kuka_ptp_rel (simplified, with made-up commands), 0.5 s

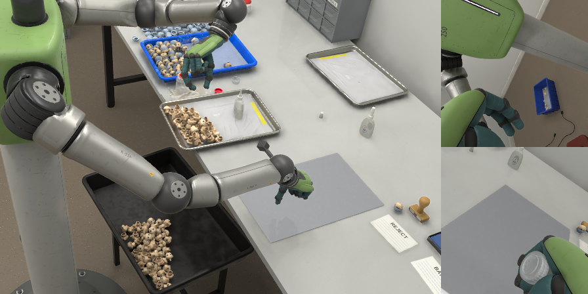R joints 54 19 -54 48 59 -45 1, 718 -144 50, -6 15 -99, 94 33 -1, 14, tips 10 5 124, 20 35 72, 5 33 72, -10 41 59, -22 41 54. L joints 71 24 -56 85 121 -104 -110, 462 23 350, 0 -50 -87, 98 16 -9, 26, tips 15 -27 125, 24 -67 125, 6 -68 126, -10 -40 66, -21 -40 60. Camera 161 -1213 1233, 22 72 -65, 97 -22 8

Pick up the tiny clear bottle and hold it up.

R: PTP_REL {A1 -0.83, A2 -1.84, A3 0.35, A4 -4.32, A5 0.73, A6 2.98, A7 -3.42}
R: GRIP(14.0)
L: GRIP(25.8)
